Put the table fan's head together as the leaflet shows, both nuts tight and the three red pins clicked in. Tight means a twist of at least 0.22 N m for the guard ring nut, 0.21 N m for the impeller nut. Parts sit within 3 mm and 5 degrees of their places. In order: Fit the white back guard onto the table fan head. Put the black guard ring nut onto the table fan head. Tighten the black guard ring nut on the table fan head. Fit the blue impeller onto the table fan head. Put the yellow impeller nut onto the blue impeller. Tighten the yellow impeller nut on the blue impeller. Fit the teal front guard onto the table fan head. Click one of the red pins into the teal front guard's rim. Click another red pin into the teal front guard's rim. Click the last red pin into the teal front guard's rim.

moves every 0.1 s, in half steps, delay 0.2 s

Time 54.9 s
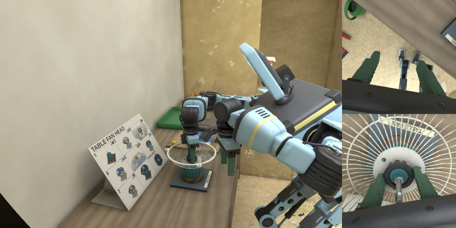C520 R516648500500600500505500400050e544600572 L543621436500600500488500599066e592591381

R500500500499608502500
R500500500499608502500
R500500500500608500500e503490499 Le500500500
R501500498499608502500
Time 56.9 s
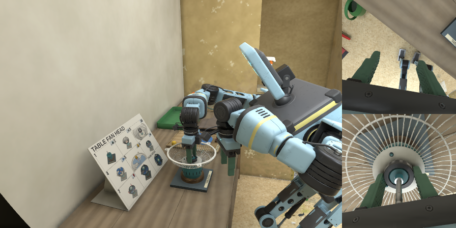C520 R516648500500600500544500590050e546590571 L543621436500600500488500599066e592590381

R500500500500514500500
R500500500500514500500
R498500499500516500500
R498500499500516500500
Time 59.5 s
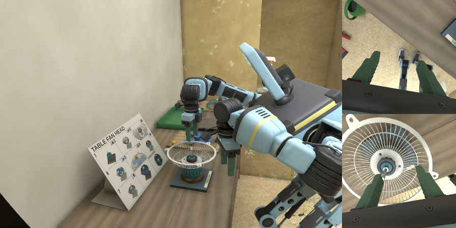C520 R518626516499600500550501586060e551580586 L543621436500600500488500599066e592590381

R515528604501488498500e526520600
R515530604501488498500
R514532602500488500500
R514534602500488500500
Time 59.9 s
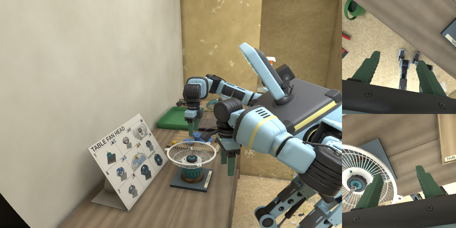C520 R522632539500600500542500591060e557585608 L543621436500600500488500599066e592591381

R513538601503488499500
R514540599503488499500e550528576
R515538600500488500500
R515536600500488500500
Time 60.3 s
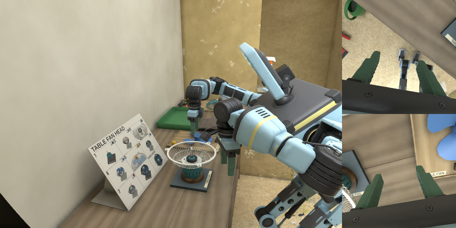C520 R526640561500600500533500594060e567592626 L543621436500600500488500599066e592590381

R514538599501488498500
R514538599501488498500
R513538596500490500500
R513534590500490500500
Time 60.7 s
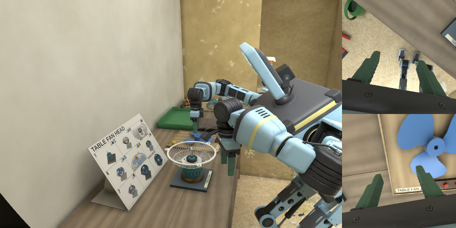C520 R529648584500600500524500597060e581600641 L543621436500600500488500599066e592590381

R510528573502492501500
R507520552502494501500
R504510529
hold
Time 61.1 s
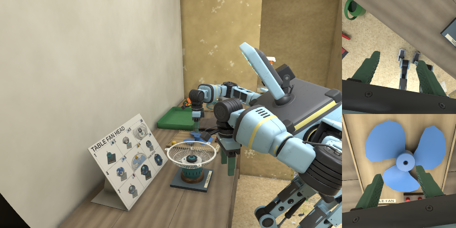C520 R532655600500600500518500598060e592606648 L543621436500600500488500599066e592590381

hold
hold
hold
R498528499
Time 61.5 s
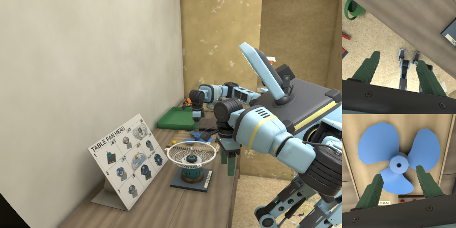C520 R532655601500600500518500598060e593606648 L543621436500600500488500599066e592590381

R498554499e500506500
R499560502e500508500
R500550500e499508502
R500530500
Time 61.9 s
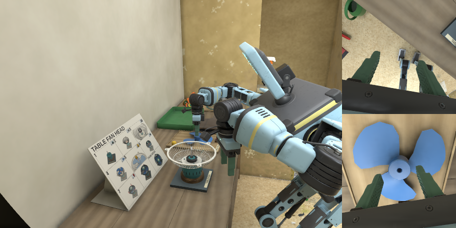C520 R532664601500600500518500598060e593607648 L543621436500600500488500599066e592590381

hold
hold
hold
R500500500500500500460
R500500500500500500460
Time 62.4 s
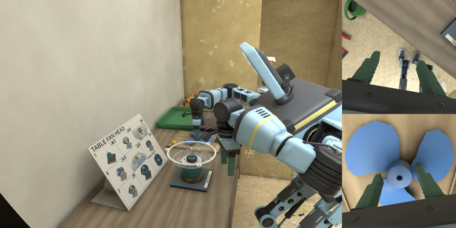C520 R532668601500600500518500598060e593608648 L543621436500600500488500599066e592590381

R500500500500500500460
R500500500500500500460
R500500500500500500490
R500500500500500500490
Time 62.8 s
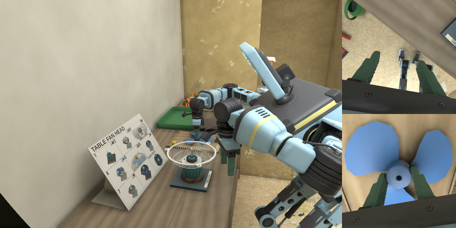C520 R532668601500600500518500598042e593608648 L543621436500600500488500599066e592590381

R500500500500500500490
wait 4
R500470496
R499440488
R497426463500498500500
R491428439
R488432422501498498500e443458462
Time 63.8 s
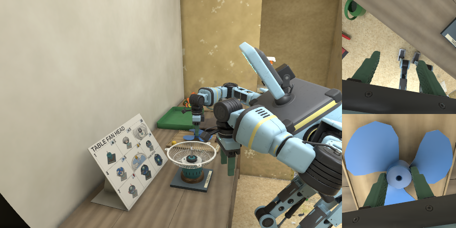C520 R532657597500600500517500598042e591606647 L543621436500600500488500599066e592590381

R488438413
R487440410500498500500
R488442408
R488442408500498500500
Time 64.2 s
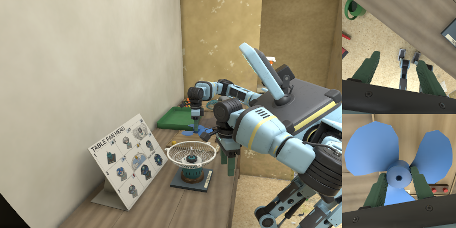C520 R528643579500600500516500599042e577597637 L543621436500600500488500599066e592590381

R487442410500496500500e447458433
R486444407e453454430
R487448406e456458424
R486458403499498502500e458464419
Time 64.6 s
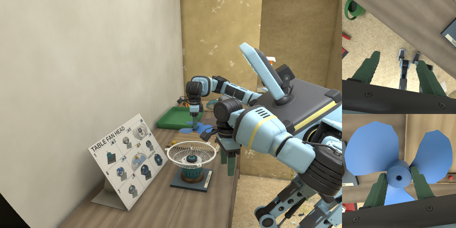C520 R525630558500600500514500599042e565588623 L543621436500600500488500599066e592590381

R486466398e461470413
R485472396500498500500e465474409
R485476394500498500500e470478404
R484486393e473486401
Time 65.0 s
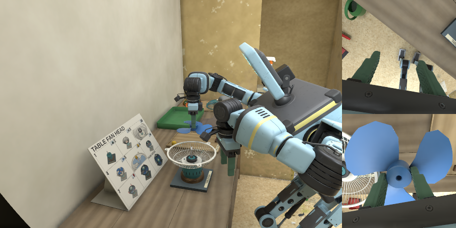C520 R521622536500600500513500599042e556581603 L543621436500600500488500599066e592590381

R483496395499498502500e478492401
R484508398e483500404
R487516404497498501500e487508410
R490518422498498499500e493508424
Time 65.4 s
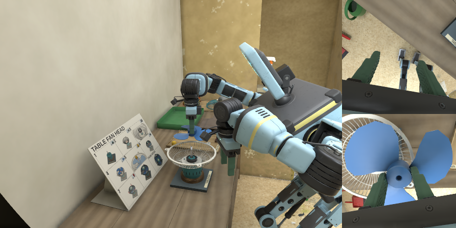C520 R518621513500600500512500599042e551578581 L543621436500600500488500599066e592590381

R490512445500498500500
R494506471
hold
hold
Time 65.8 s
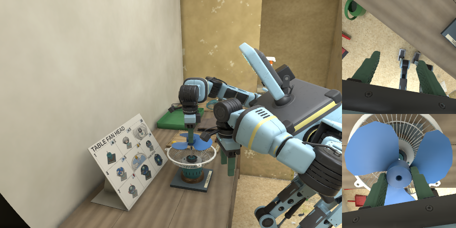C520 R516624500500600500510500599042e550580568 L543621436500600500488500599066e592591381

hold
hold
R500504500
R497508501
